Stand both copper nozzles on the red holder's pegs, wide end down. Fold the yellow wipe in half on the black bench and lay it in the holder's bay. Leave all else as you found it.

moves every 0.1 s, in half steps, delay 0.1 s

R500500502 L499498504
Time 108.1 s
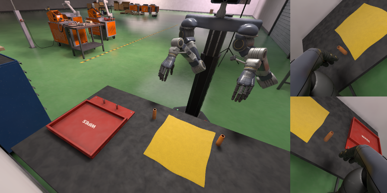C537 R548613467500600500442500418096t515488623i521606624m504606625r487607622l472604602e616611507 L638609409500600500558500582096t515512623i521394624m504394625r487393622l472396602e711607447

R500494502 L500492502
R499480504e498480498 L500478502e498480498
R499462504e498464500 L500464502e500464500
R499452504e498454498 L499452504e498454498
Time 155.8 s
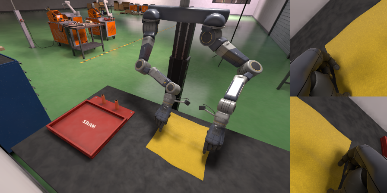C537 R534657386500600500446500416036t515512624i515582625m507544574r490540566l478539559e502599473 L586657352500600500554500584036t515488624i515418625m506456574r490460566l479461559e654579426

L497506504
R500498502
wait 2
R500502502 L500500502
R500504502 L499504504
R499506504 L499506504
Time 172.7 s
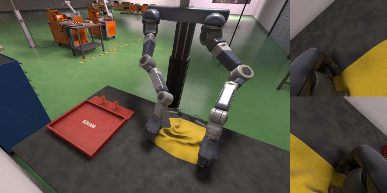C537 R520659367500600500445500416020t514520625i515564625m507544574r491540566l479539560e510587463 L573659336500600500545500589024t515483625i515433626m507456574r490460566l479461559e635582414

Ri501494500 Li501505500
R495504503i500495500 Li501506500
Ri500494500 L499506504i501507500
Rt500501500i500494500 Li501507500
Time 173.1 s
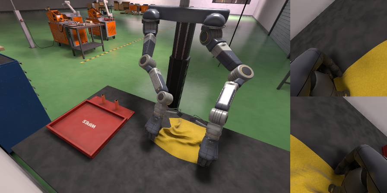C537 R520659367500600500445500416015t515521624i516558626m507544574r491540566l479539560e510587463 L573659335500600500545500589021t515484625i516439626m507456574r490460566l479461559e635582414

Ri501493499 L501504508i501508499
Ri501491498 Li501510498
Rt500502500 Li501510498
R499506506t501508499i502490497r500501499l500500499 L501506506i501508498
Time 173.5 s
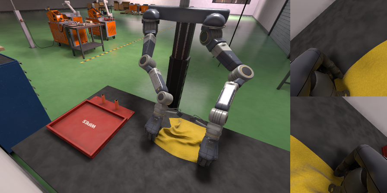C537 R520659367500600499445499416012t515522624i516553626m507544574r491540566l479539560e509588463 L573659335500600500545501589018t515483625i516445626m507456574r490460566l479461559e635582414

Rt501515497i502487495m500500497r500500497l500500497 Lt500495500i500503499
Rt501520496i503483493 Lt500489498i501508497m500500499r500500499l500500499
Rt501519496m500500497r500500497l501500497 Lt501481497i502513495m500500497r500500497l500500497
Rt502518496i503487494m500500497r500500497l501501498 L498504502t502478495i503515493
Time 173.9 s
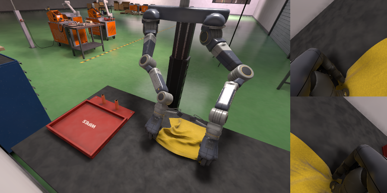C537 R520659367500600500445500416002t515527624i518544623m507544571r491540564l479540557e510587463 L573659336500600500545500589011t515481624i517454624m507456574r490460566l479461559e635582414

Rt502518495i502487493m500500497l501501498 Lt502481496m500500497r500500497l501500497
Rm500500497r499500497l500500498 Lt502485497m500500497r500500497l501499498
Rt503519495m500500497l500500498 Lt502485496m500500497r500500497l501499498
Rm500500497r500500497l500500498 Lt502484496m500500497r500500497l500500498
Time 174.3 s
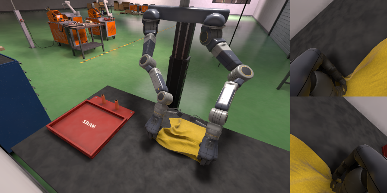C537 R520659367500600500445500416000t514529624i519543623m507544568r490540560l479540554e510587463 L573659336500600500545500589000t515471624i519462621m507456569r490460562l479460555e635582414

Rm500500497r500501497l500501498 Lm500500497r500500497l500500498
Rm500500497l500501498 Lt502484496m500500497l500500498
Rm500501498 Lm500500497r500499498l500499498
Rr500501499l500501499 Lm500500497r500499498
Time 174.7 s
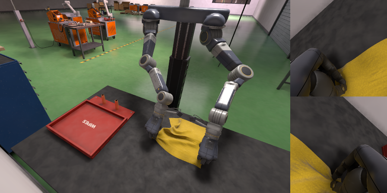C537 R520659367500600500445500416000t514529624i519544623m507544564r490541557l478541552e510587463 L573659336500600500545500589000t514470624i519461621m507456565r490460559l479460553e635582414

Rm500501499 Lm500499498l500499499
R497504504r500502499 Lr499499499l500499499
R497492504 L500490500t503484495
R500484502 L500480500r499499499
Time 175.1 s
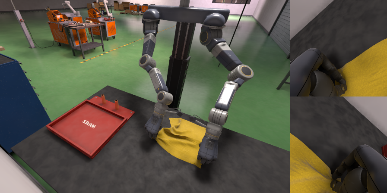C537 R520659368500600500445500416000t514530624i519544623m507545563r490542556l478542551e510587463 L573659336500600500545500589000t514469624i519461621m507455563r490459557l478458551e635582414

Ri502486493 Li502509495r500499499
R499492506 Lr500498499
L499496506
Rt503518495 Lt502490497i500503499m500499498r500499499l500500499
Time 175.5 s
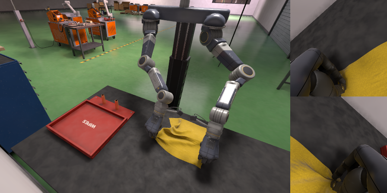C537 R520657367500600500445500416000t514530624i518544623m507545562r490543556l478542551e508588463 L573657336500600500545500589000t514468623i519460622m507455563r490457556l478458551e636581414

Lt501500500i499493502r500499498l500499499
L500498502m500500501r500501501l500500501
Lm500501504r500501503l501501503
Rt503518494 Lt501499500i500499501m500502505r500502504l501502503
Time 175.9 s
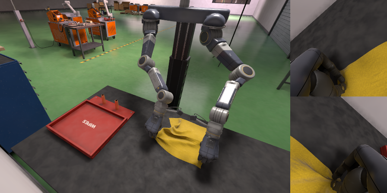C537 R519657367500600500445500416000t513530624i518544623m507545562r490543556l478542551e508588463 L573657336500600500545500589000t514468623i518454623m507455562r490457556l478458551e636581414

Lt500499501i499495502m499502511r500502510l501503508
Lt500497501r500502508
Lt500503501i498486501m500500506
Lt501512500i498478501m500499502
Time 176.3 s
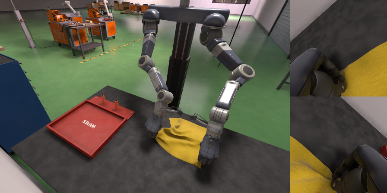C537 R520657367500600500445500416000t513530624i518544623m507545562r490543556l478542551e508588463 L573657336500600500545500589000t514466624i517451625m506457573r490460565l479461559e636581414

Lt500519500i498475501
Lt500515500i499480500
Li500489499
hold
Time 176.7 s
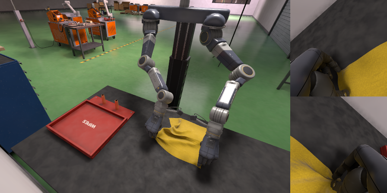C537 R520657367500600500445500416000t513530624i518544623m507545562r490543556l478542551e508588463 L573657336500600500545500589029t515484625i515423626m506456574r490460566l479461559e636581414

hold
hold
L499498506500502500500
L498500512500510498500
L500504514502514498500
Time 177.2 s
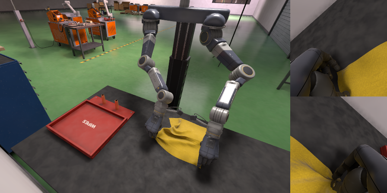C537 R520657367500600500445500416000t513530624i518544623m507545562r490543556l478542551e508588463 L573657336500600500545500589032t515486625i515421625m506456574r490460566l479461559e636581414

L500508510
L499508504
hold
L499498504
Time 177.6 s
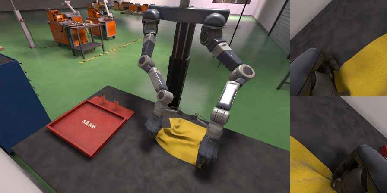C537 R520657367500600500445500416000t513530624i518544623m507545562r490543556l478542551e508588463 L573659337501600501551499586032t515486625i515421625m506456574r490460566l479461559e636581414

hold
hold
hold
L500500502
L500502502
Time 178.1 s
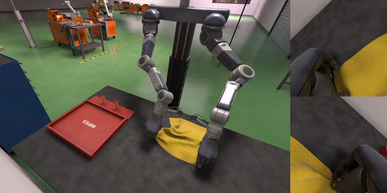C537 R520657367500600500445500416000t513530624i518544623m507545562r490543556l478542551e508588463 L573659338501600501551499586032t515486625i515421625m506456574r490460566l479461559e636582415

L499502504
L499502504
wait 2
Lt501493500i500504501
L499504504
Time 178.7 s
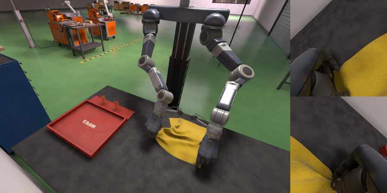C537 R520657367500600500445500416000t513530624i518544623m507545562r490543556l478542551e508588463 L573659337500600501551499586032t515486625i515421625m506456574r490460566l479461559e636582415

Lt500494500i500505500
Lt500495500i500506500
Lt500496500i500506500
Lt500496500
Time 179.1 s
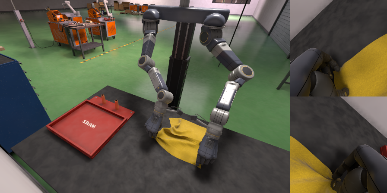C537 R519657367500600500445500416000t513530624i518544623m507545562r490543556l478542551e508588463 L573659337500600500551500586024t515479625i515423626m506456574r490460566l479461559e636582415

Lt500495500i500508500
Lt500495500
Lt500495500i501503499
Lt500495500i501503499
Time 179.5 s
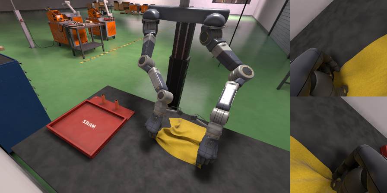C537 R519657367500600500445500416000t513530624i518544623m507545562r490543556l478542551e508588463 L573659337500600500551500586018t515473625i514424626m506456574r490460566l479461559e636582415

Lt500496500
Lt499495500i500502500
Lt499494500i500502500
Lt499494499
Lt500492499
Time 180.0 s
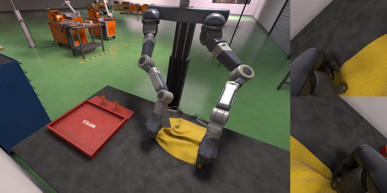C537 R520657368500600500445500416000t513530624i518544623m507545562r490543556l478542551e508588463 L573659337500600501551499586014t515469626i515423626m506456574r490460566l479461559e636582415

R500498502 Lt500492498i501508499
Lt501486495i502515497m500500497r500500497l500499498
L501506504t502482492i503522495l501500497
Li503520495m500500497r500500497l501500497
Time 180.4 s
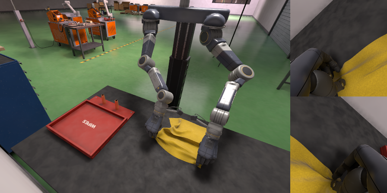C537 R520657367500600500445500416000t513530624i518544623m507545562r490543556l478542551e508588463 L573659337500600501551499586000t516457622i516429625m506456573r490460564l479461558e636582415

Li501513497m500500497r500500497l501500498
Lt501494498m500500497r500500497l500500498
Lt501493498i501510498m500500497r500500497l500500498
Lt501492497i501511497m500500497r500500497l500500498
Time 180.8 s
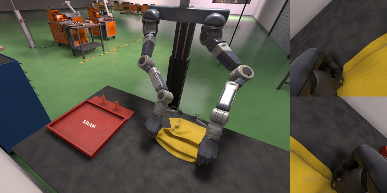C537 R520657367500600500445500416000t513530624i518544623m507545562r490543556l478542551e508588463 L573659337500600501551499586000t516451620i516437623m506456569r490460561l479461555e636582415

R499494504 L501496504t501491497m500500497l500499498
R499482504 L501484504i501512496m500500497r500499498l500499498
R499472504 L501468504m500500497r500499498l500499498
R497464504 L499454504t502490496i502513496
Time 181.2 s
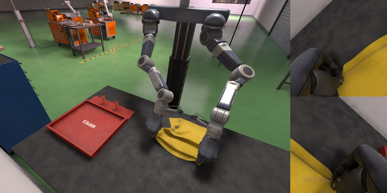C537 R520654367500600500445500416000t513530624i518544623m507545562r490543556l478542551e507588464 L573657337501600501551498586000t516451621i516437624m506456565r490460558l479460553e637582415

R497464504 L499454504m500499498r499499499l500499499
R500468502 L500458502
R500476502 L498468502r500499499l500499499
R499486504 Li502514496r500498499
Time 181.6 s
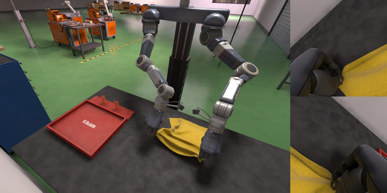C537 R519647367500600500445500416000t513530624i518544623m507545562r490543556l478542551e505588464 L573648337501600501551499586000t516450621i516437624m506455563r490459557l478459551e640578414

hold
Li502514495
Lt501489495i502514495
hold
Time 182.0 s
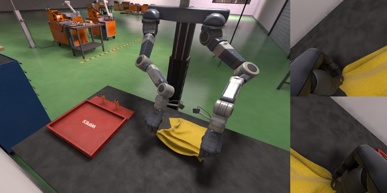C537 R519647368500600500445500416000t513530624i518544623m507545562r490543556l478542551e504588464 L573647337501600501551499586000t516451621i516437624m506455563r490457556l478458551e640578414

hold
hold
R498476502498498502500 L499474506498500500500e507486497
R494452501495498503500 L497448508494500501500e516478499
R489428502493498503500 L494426509491500505500e524474502
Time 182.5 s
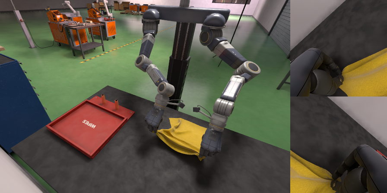C537 R519643367499600499446498416000t513530624i518544623m507545562r490543556l478542551e503588464 L573644338500600500551500586000t516451621i516437624m506455563r490457556l478458551e641576414

R489412502491496505500 L494412511491500507500e526472502
R488404500491496507500 L494402509491500507500e526470502
R488404500491496507500 L493402507491500507500e522468502
R490404498491496505500 L493402505489500506500e516466499
